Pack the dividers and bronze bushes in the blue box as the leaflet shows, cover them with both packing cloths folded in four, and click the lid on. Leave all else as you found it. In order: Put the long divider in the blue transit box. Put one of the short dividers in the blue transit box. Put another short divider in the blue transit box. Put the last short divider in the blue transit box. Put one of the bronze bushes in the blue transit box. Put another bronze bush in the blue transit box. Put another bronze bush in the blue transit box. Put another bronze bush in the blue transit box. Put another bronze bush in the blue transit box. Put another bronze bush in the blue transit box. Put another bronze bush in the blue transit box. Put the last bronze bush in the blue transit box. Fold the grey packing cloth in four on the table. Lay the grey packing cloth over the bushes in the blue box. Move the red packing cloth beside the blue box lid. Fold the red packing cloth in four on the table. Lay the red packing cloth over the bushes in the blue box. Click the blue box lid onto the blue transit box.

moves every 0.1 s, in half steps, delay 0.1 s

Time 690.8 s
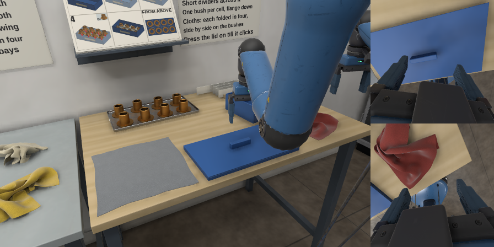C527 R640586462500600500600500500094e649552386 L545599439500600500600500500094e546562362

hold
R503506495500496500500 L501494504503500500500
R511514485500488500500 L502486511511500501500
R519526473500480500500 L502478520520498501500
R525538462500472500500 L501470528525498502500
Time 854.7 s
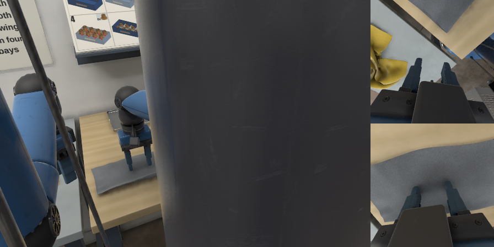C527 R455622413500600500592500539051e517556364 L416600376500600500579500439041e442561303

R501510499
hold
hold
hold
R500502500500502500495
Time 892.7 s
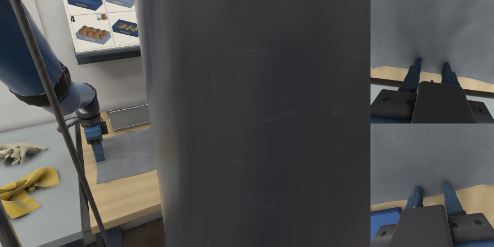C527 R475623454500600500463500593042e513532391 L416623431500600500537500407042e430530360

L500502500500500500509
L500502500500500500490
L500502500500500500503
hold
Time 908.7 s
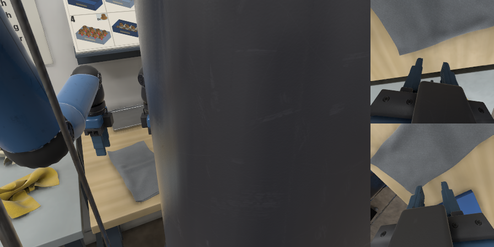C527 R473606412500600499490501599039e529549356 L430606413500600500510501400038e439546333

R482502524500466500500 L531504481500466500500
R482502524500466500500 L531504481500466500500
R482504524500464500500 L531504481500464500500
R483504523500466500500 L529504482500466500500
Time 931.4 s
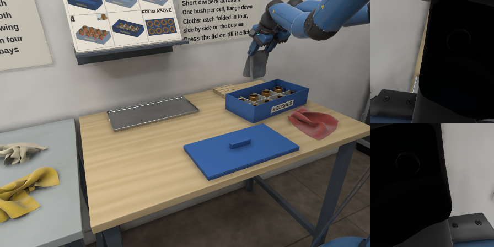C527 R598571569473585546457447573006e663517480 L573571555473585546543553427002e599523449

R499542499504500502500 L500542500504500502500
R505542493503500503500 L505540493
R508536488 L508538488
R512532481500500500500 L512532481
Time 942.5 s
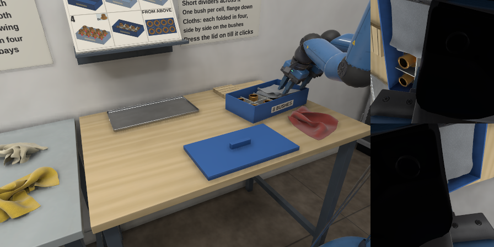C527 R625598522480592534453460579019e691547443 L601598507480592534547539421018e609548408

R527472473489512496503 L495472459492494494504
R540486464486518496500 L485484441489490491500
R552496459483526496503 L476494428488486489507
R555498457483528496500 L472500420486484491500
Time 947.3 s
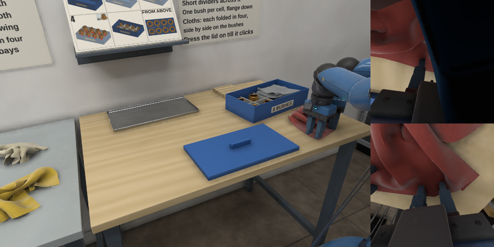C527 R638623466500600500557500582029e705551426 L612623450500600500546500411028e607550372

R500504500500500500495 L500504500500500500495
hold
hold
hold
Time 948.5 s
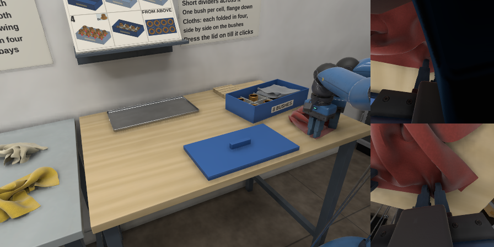C527 R637623466500600500557500582010e705551426 L612623451500600500546500411009e607550372

hold
R503504500500500500497 L499504499500500500497
hold
R503504500500500500504 L499504499499500501504
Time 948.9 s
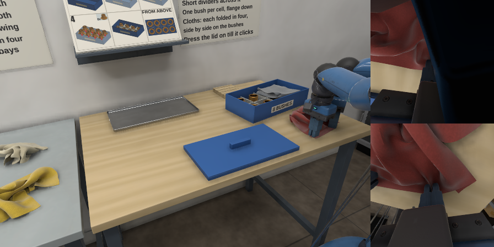C527 R637623466499600500557501582004e705551426 L612623451500600500546500411003e607550372

R503504500500500497495 L499504499499500501495
hold
R503504500500500500500
hold
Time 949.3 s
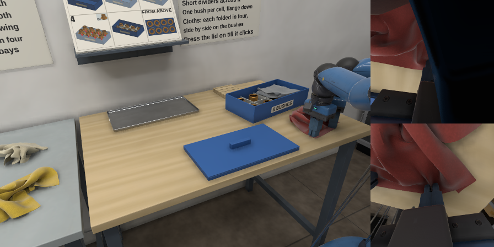C527 R637623466500600500557500582005e705551426 L612623451500600500546500411000e607550373

hold
hold
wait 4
L499494499
L499484499500500500524
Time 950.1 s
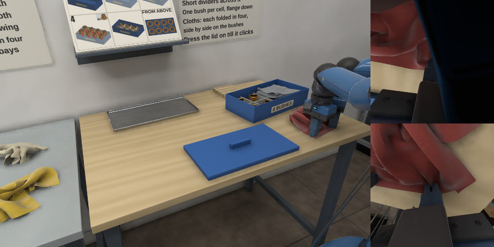C527 R637623466500600500557500582003e705551426 L612623451500600500546500411000e607550372

L500476500
L501474499500500500539
L500480500
L500488500
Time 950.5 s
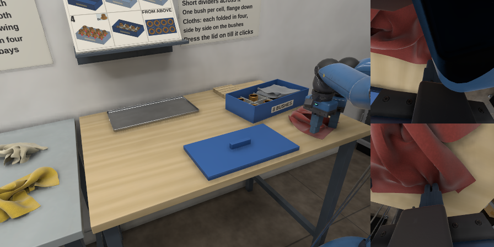C527 R637623466500600500557500582003e705551426 L612618450500600500546500411013e606550371

hold
hold
hold
L505510503500492500500
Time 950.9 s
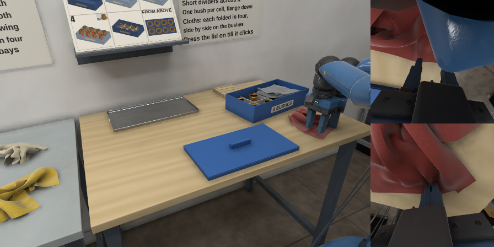C527 R637623466500600500557500582003e705551426 L612617450500600500546500411039e606550371

L508518506500486500500
L507518505500488500500
L504514504
L503512503500498500500
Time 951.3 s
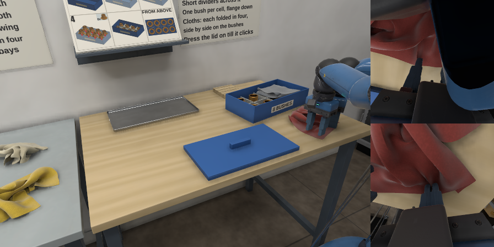C527 R637623466500600500557500582003e705551426 L613621451500600500553500415039e606550373

L500512500
L499512499
L500510500
hold
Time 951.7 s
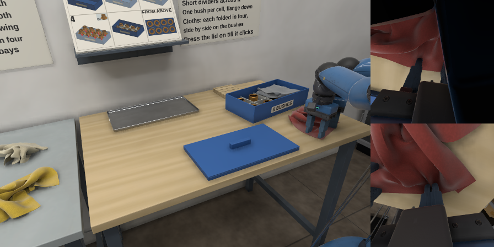C527 R637623466500600500557500582003e705551426 L613623451500600500553500415039e606550373

hold
L500504500500500500495
hold
hold
hold
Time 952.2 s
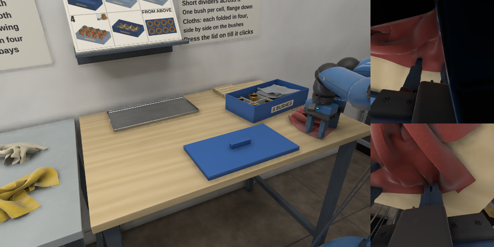C527 R637623466500600500557500582003e705551426 L614623451500600500553500415034e606550373

L500504500500500500496
hold
L500504500500500500495
hold
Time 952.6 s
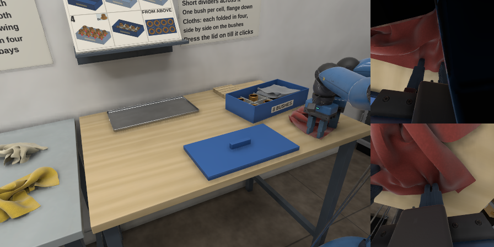C527 R637623466500600500557500582003e705551426 L614623451500600500553500415026e606550373

L500504500500500500495
hold
L500504500500500500495
hold
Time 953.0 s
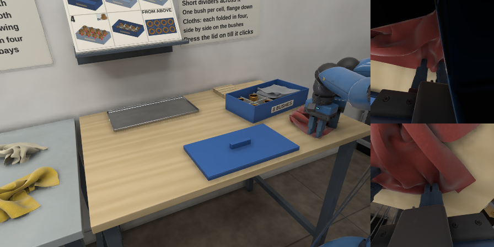C527 R637623466500600500557500582003e705551426 L614623452500600500553500415017e606550373

L499504499500500500496
hold
hold
L500504500499500501496
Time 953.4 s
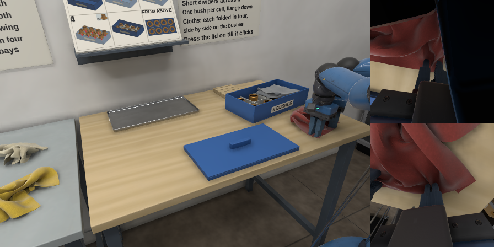C527 R637623466500600500557500582003e705551426 L614623452500600501553500415013e606550373

hold
hold
L499504499500500500497
hold
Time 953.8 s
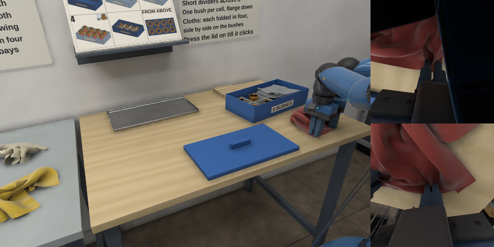C527 R637623466500600500557500582003e705551426 L614623452500600500553500415003e606550373

L500504500500500500504
hold
hold
hold
R500500500 L500500500
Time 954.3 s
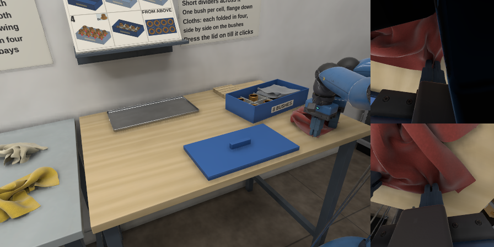C527 R637623466500600500557500582003e705551426 L614623452500600500553500415005e606550373

hold
hold
hold
hold
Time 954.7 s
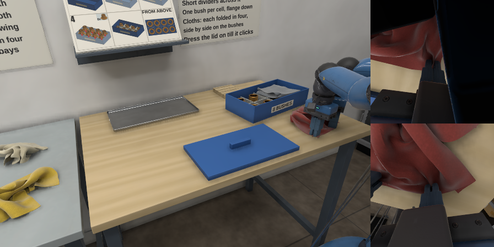C527 R637623466500600500557500582003e705551426 L614623452500600500553500415005e606550373

R500498500 L500492500
R500496500499500501500 L500482500500500500524
R500496500493500507500 L500478500
R500496500484500512500 L500478500500500500540
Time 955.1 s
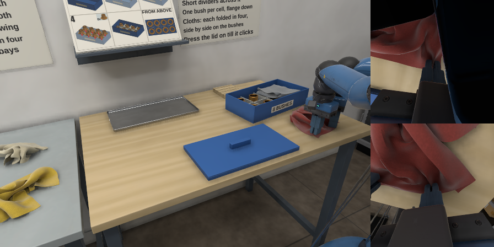C527 R637623466498600497557503582003e706551425 L614620452500600500553500415005e606550373

R500498500482500513500 L501480501500500500540
R500498500484500512500 L503484503500502500530
R500500500490500506500 L504490510500504500500
L505498512500506500500
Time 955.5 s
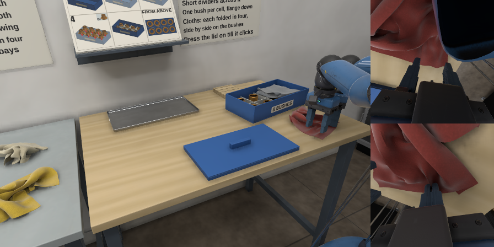C527 R637622466490598486556517581003e706551426 L614617453500600500552500414048e606550373

L504502507
hold
hold
hold
L500510500500494500500
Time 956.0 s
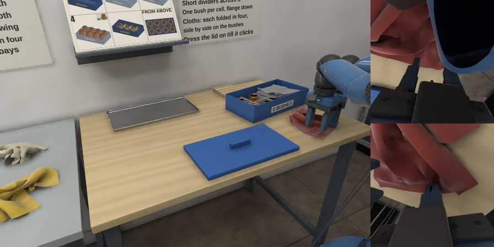C527 R637622466490598486556517581003e706551426 L615617454500600500550500414048e606550374

L497522500500488500500
L497522500500490500500
L499516501500494500500
L499514501
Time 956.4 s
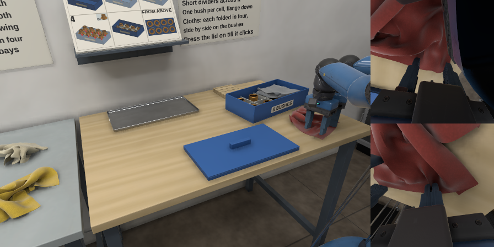C527 R637622466490598486556517581003e706551426 L614621454500600500556500417048e607550375

L500512500
L500510500
L500510500
hold
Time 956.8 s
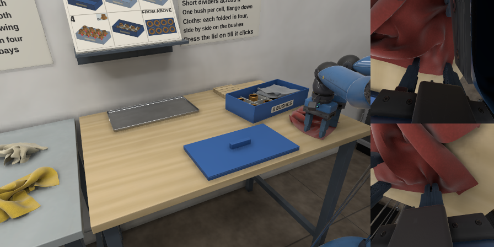C527 R637622466490598486556517581003e706551426 L614623454500600500556500417049e607550376

hold
hold
L500506500500500500494
hold
hold
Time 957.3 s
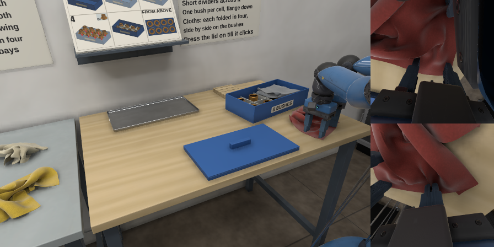C527 R637622466490598486556517581003e706551426 L614623454500600500556500417049e607550376

hold
hold
hold
L499506499500500500495
hold
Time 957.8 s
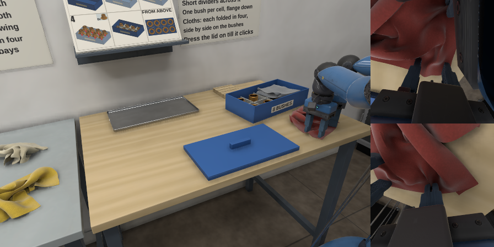C527 R637622466490598486556517581003e706551426 L614623454500600500556500417038e607550376

hold
hold
L499506499500500500495
hold
hold
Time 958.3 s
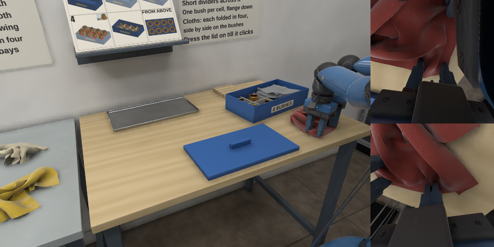C527 R637622466490598486556517581003e706551426 L614623454500600500556500417034e607550376

hold
L499506499500500500495
hold
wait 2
L500506497500500500494
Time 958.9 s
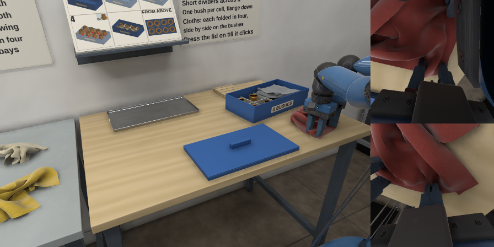C527 R637622466490598486556517581003e706551426 L614623454500600500556500417029e607550376

hold
hold
hold
L499506499500500500495
hold
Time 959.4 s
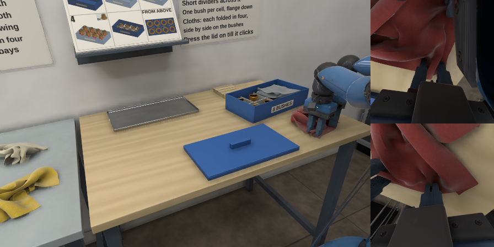C527 R637622466490598486556517581003e706551426 L614623454500600500556500417019e607550376

hold
hold
L499506499500500500495
hold
hold
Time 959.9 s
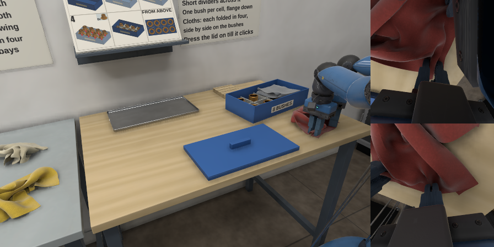C527 R637622466490598486556517581003e706551426 L614623454500600500556500417014e607550376

hold
L499506499500500500495
hold
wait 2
L499506499500498500494
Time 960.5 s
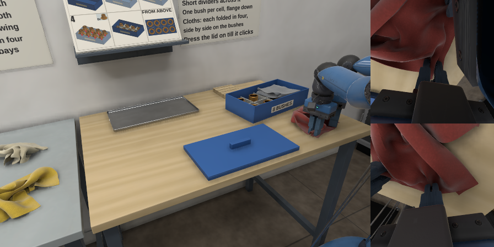C527 R637622466490598486556517581003e706551426 L614623454500600500556500417012e607550375

hold
hold
hold
L499506499499500501495
hold
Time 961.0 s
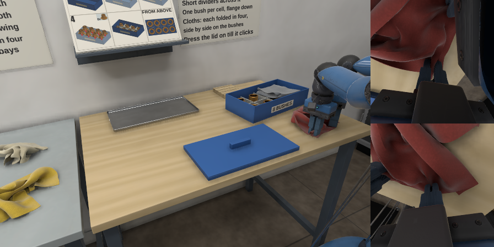C527 R637622466490598486556517581003e706551426 L614623454500600500556500417010e607550376

hold
hold
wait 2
R501494501 L500500500
R500486503 L500492500
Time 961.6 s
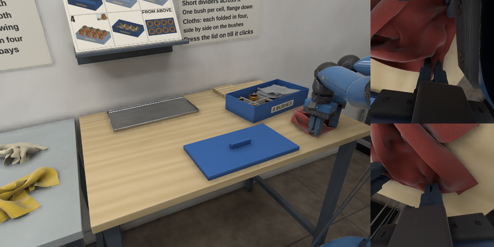C527 R638622466490598486556517581003e706551426 L614623454500600500556500417010e607550376

R500478503 L501482501
R503472503 L501474501
R503468503 L501468501
R503464503 L503462503
